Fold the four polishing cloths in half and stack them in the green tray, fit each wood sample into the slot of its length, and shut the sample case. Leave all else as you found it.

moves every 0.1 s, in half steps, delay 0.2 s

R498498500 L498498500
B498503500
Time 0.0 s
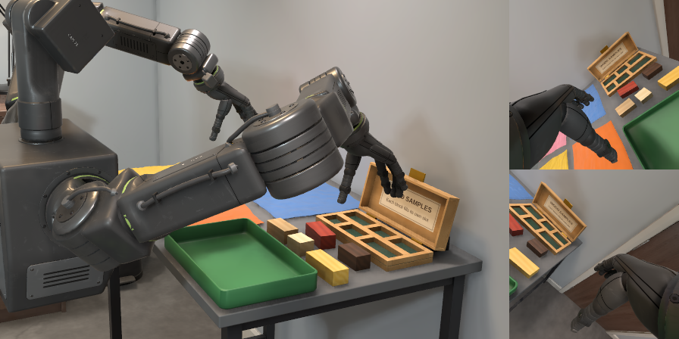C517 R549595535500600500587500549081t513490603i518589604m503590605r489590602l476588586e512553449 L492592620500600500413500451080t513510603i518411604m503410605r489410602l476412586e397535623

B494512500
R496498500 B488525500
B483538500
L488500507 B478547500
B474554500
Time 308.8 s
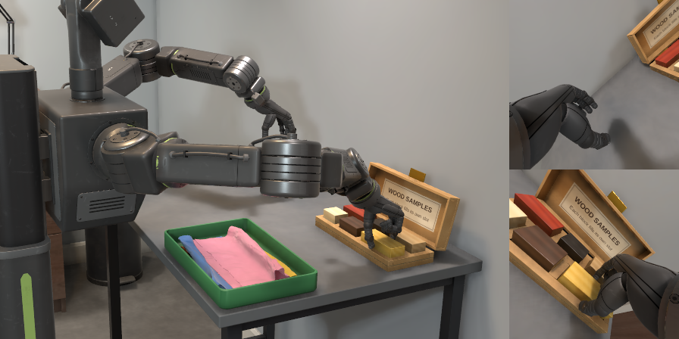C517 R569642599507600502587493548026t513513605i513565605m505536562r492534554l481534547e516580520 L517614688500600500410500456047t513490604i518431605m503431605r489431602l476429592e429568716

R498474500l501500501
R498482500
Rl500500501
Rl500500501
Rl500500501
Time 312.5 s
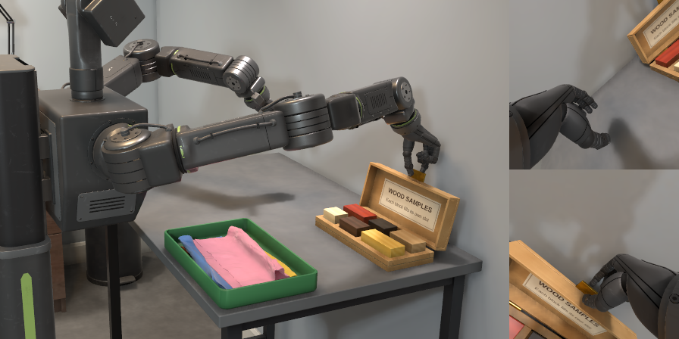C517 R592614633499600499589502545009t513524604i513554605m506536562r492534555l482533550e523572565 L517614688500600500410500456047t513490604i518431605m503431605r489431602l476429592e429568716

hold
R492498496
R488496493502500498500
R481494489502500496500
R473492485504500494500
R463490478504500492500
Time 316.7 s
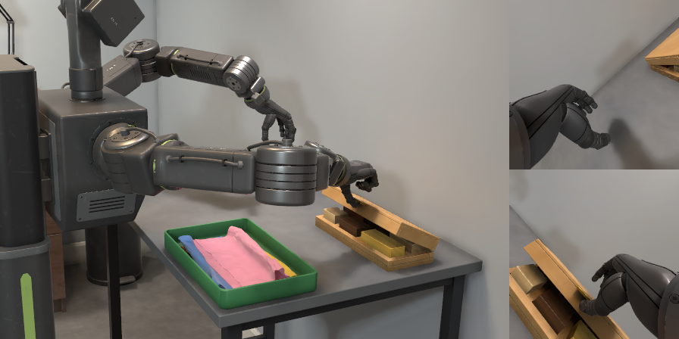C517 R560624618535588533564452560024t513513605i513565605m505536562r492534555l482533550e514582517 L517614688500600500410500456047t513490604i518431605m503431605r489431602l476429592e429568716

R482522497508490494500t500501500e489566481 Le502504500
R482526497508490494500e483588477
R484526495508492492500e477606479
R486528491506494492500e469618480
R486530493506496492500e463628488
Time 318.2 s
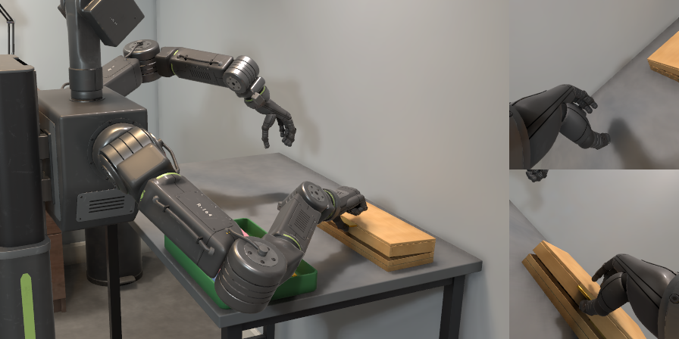C517 R554636616540579546552439560024t512514605i513565605m505536562r492534555l482533550e501621510 L517614688500600500410500456047t513490604i518431605m503431605r489431602l476429592e429568716

R496508498e486530507
Rt500502499
R498502500500500498500
hold
hold
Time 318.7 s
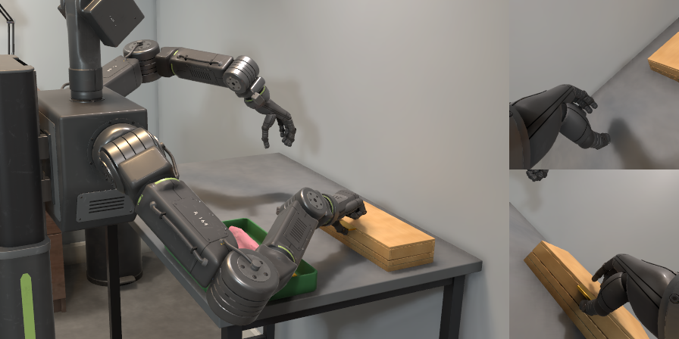C517 R554638615541578547552438558024t512514605i513565605m505536562r492534555l482533550e498627511 L517614688500600500410500456047t513490604i518431605m503431605r489431602l476429592e429568716

hold
R494498498t500497500i500503500 L494496502t500503500i500498500m500497500r500497500l500497500
R488498495t500490500i500509500e490508497 L488492501502500498500t500508500i500492500m500492500r500492500l501495499
R484500491t500482500i500514500e486512495 L480486505502500494500t500514500i500487500m500486500r500487500l501491498e480488505
R480500491t500481500i500517500e482514495 L472480505504500492500t500517499i500485499m500483500r500483500l501489496e472482507
R480500491t500483499i500516498e482514495 L464476508505500490500t500513499m500487500r501489500l500490496e460476508
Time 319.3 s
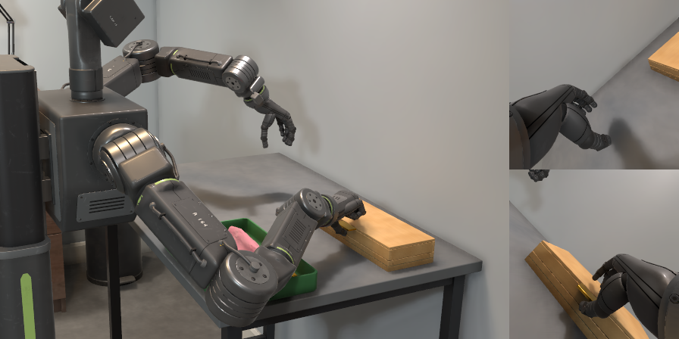C517 R554638615542578547552437559031t513510604i513570605m505536562r492534555l482533550e497627511 L516613688500600500410500456056t513495604i518426605m503426605r489426603l477425591e429568716

R480500491e482512495 L457472510505500490500r500492499l499492496e454478508
R480500491502500500500e484512495 L455470512505498490500i500496499r500497499
R480498491e484510493 L453468512505498490500
R486492491500500502500 L451466512507498488500i500498500
R493480490496502504500 L451466512507500488500
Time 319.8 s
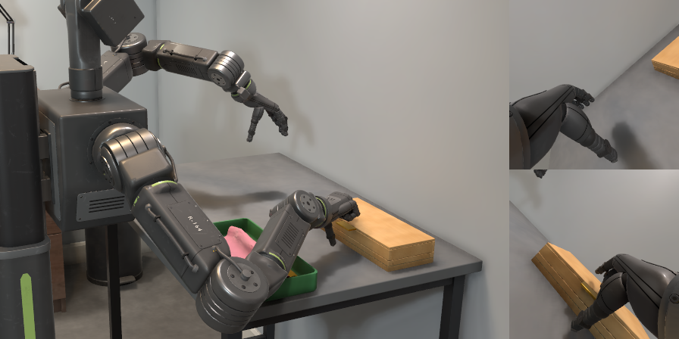C517 R550638613541578547552437558059t512490603i513585605m505536562r492534555l482533550e494630510 L509609690507600503411507456080t513510603i518412604m503411605r489410602l476413586e421564718

R499462484492502508500 L455470510507500490500
R503446478488504509500 L461474510504500492500
R508430466483504513500 L470478506504500492500
R510422456481506517500 L478484505
R517422441483508517500 L484490503
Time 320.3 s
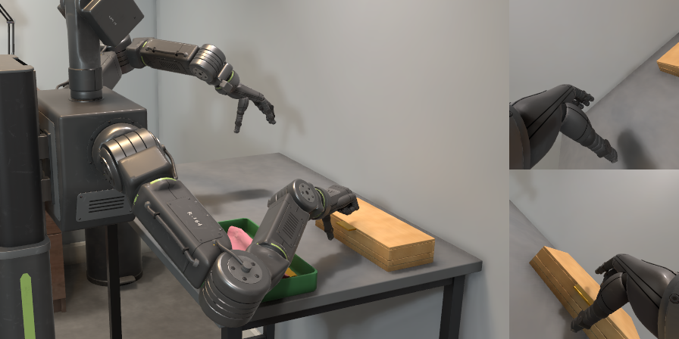C517 R550633610539581543555442560059t513489603i513585605m505536562r492534555l482533550e495626508 L502603693514599507411515456080t513510603i518411604m503411605r489410602l476412586e411564721

R520428429485510515500
R524436419487510513500
R526444413487510511500
R529446411489510511500
R529448409489510511500
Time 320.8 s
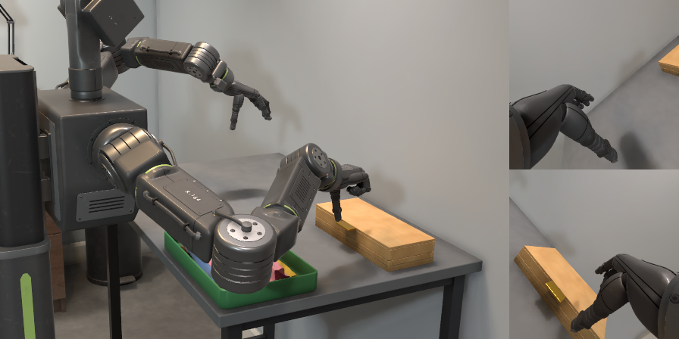C517 R553621600533588533563453562059t513489603i513585605m505536562r492534555l482533550e498608501 L499602693516598508412517456080t513510603i518411604m503411605r489410602l476412586e408565721

R529448409489512511500
R529448407489512511500
R529450407489512511500
R529450409489510511500
R526452417489510511500
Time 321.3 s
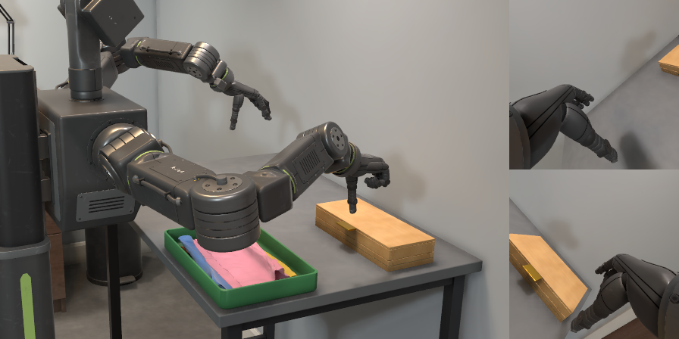C517 R558612582527593525570463561059t513489603i513585605m505536562r492534555l482533550e492589493 L499602693515598508412517456080t513510603i518411604m503411605r489410602l476412586e408565721

R522458427491508510500
R515466443492506508500
R510476456494504506500
R505484474
hold
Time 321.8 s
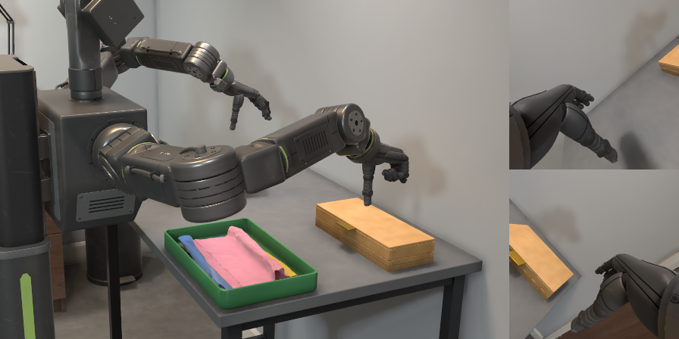C517 R563603566522596517577473558059t513489603i513585605m505536562r492534555l482533550e486577490 L499602693515598508412517456080t513510603i518411604m503411605r489410602l476412586e408565721

hold
hold
hold
hold
hold
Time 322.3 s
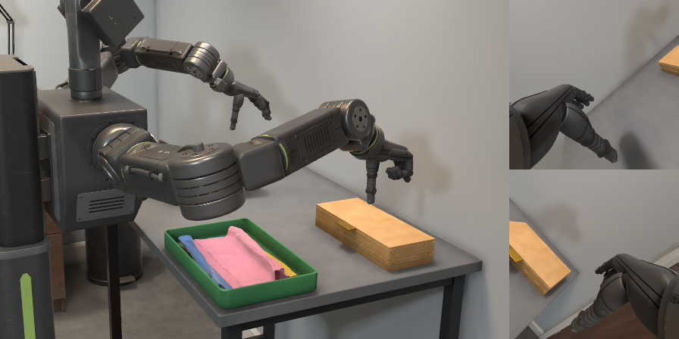C517 R564602563521597516577474558059t513489603i513585605m505536562r492534555l482533550e485576490 L499602693515598508412517456080t513510603i518411604m503411605r489410602l476412586e408565721

hold
hold
hold
hold
hold
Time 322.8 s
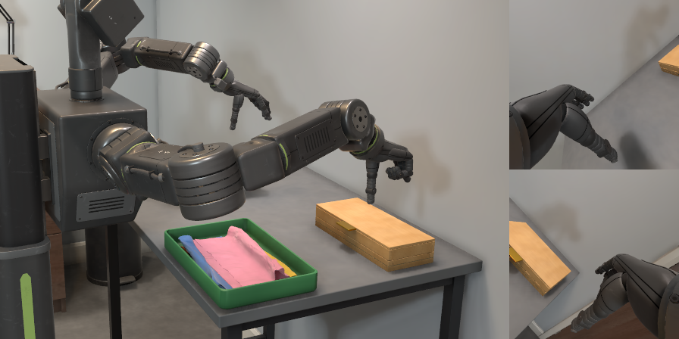C517 R564602563521597516577474558059t513489603i513585605m505536562r492534555l482533550e485576490 L499602693515598508412517456080t513510603i518411604m503411605r489410602l476412586e408565721

hold
hold
hold
hold
hold
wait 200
done
